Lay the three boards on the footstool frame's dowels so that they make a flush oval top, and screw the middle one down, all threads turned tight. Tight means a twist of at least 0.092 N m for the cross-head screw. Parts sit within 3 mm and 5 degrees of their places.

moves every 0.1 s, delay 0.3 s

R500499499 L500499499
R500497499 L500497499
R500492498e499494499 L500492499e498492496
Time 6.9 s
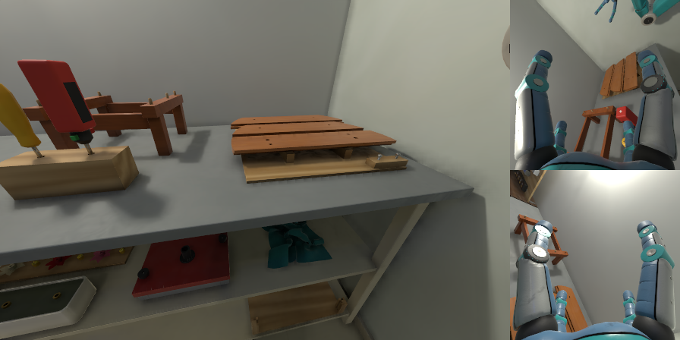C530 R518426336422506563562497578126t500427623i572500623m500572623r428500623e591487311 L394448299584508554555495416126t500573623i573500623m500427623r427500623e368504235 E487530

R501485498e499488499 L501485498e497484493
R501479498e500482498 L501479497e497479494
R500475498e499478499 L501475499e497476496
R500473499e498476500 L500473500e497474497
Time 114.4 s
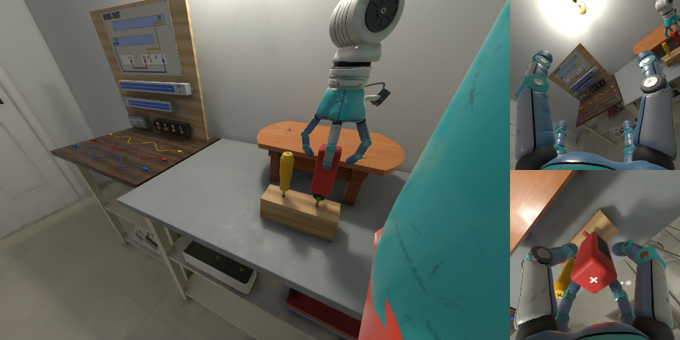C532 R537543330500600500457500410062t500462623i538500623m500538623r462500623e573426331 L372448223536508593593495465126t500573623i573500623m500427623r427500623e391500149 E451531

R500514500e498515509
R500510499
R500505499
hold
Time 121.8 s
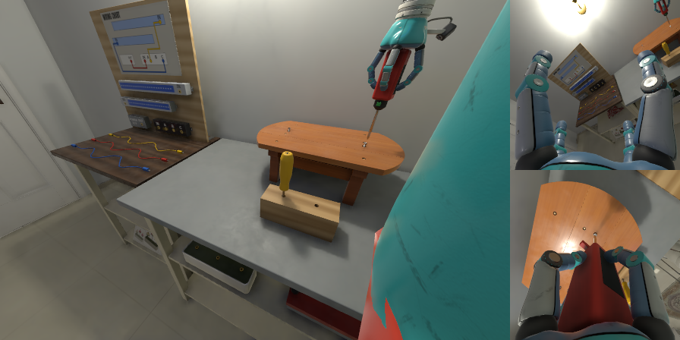C532 R583511373500600500428500430035t500476622i524500622m500525622r475500622e605426311 L372448223536508593593495465126t500573623i573500623m500427623r427500623e391500149 E451531

R499501499
R500500499
R500500499
R499501499t500523488i468501481r533501480
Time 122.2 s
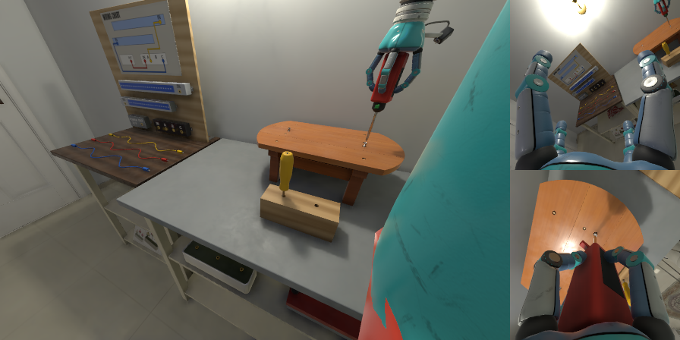C532 R583512373500600500428500430035t500476622i524500622m500525622r475500622e605427312 L372448223536508593593495465126t500573623i573500623m500427623r427500623e391500149 E451531

R499501499
R499501500
R500498499 B500500500
hold
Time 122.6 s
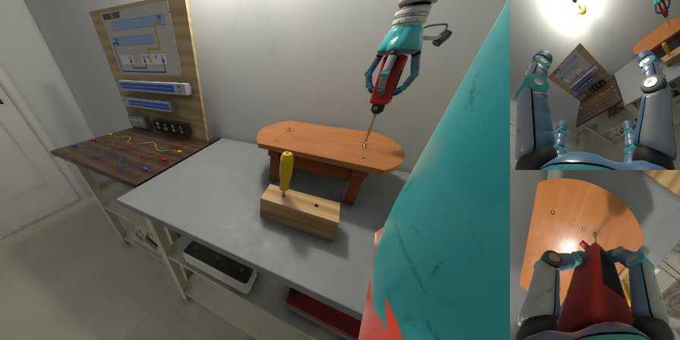C532 R583513373500600500428500430035t500476623i524500622m500525622r475500623e605427312 L372448223536508593593495465126t500573623i573500623m500427623r427500623e391500149 E451531

R501498500i468501481m499467480r533501480
Ri468501481m499467480r533501480
Ri468501481m499467480r533501480
Ri468501481m499467480r533501480
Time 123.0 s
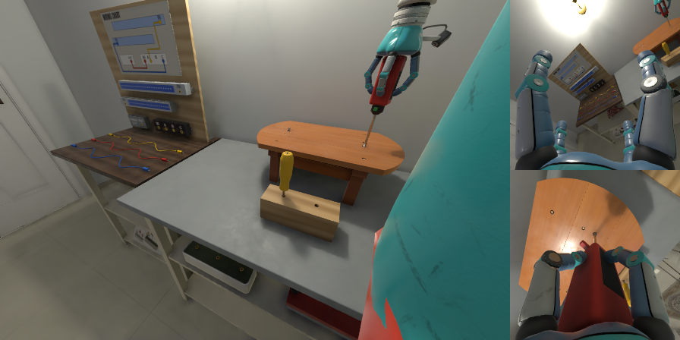C532 R582513373500600500428500430035t500476623i524500622m500525623r475500623e605427312 L372448223536508593593495465126t500573623i573500623m500427623r427500623e391500149 E451531

Ri468501481m499467480r533501480
R500501500i468501481m499467480r533501480
R500503500i468501481m499467480r533501480
R501505499i468501481m499467480r533501480
R501505499i468501481r533501480
R501506499i468501481m499467481r533501480
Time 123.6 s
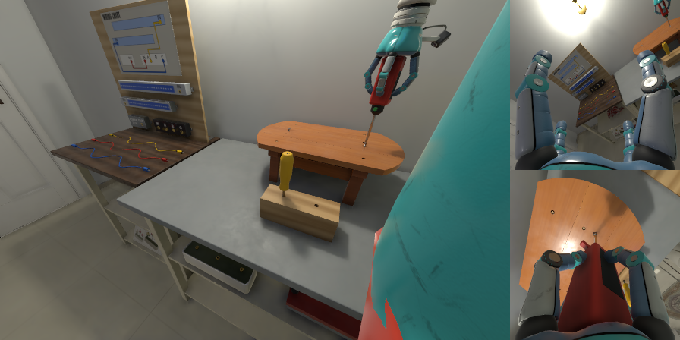C532 R582513373500600501428501430035t500477623i524500622m500525622r475500622e605427313 L372448223536508593593495465126t500573623i573500623m500427623r427500623e391500149 E451531

Ri468501481m499467481r533501480
Ri468501481m499467481r533501480
R500506499i468502481m499467481r533501480
Ri468502481m499467481r533502480
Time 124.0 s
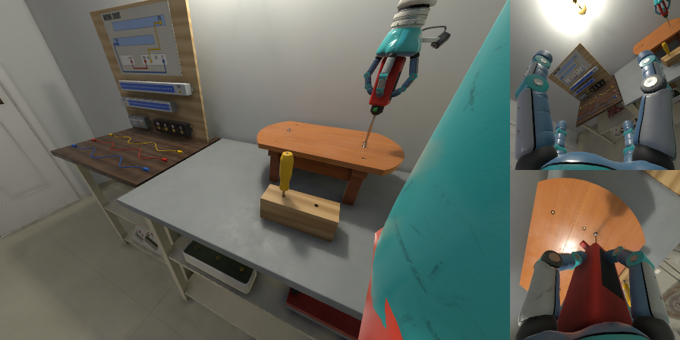C532 R583514373500600501428501430035t500477623i524500622m500525622r475500622e605428313 L372448223536508593593495465126t500573623i573500623m500427623r427500623e391500150 E451531

R501506499499501500500i468502481r533502480
R501506500i468502482m499467481r533502480
R501506499i468502482m499467481r533502480
R501506499i468502481m499467481r533502480
